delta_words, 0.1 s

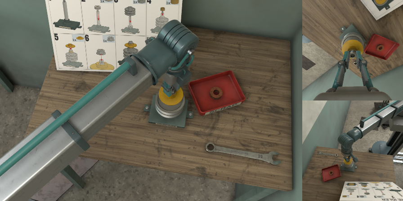R 60 832 428, 0 100 0, 75 0 66, 18. Base. Camera 1008, 0 91 42, 100 0 0

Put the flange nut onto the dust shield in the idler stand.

R down 1 cw 35 close 5 B500500500
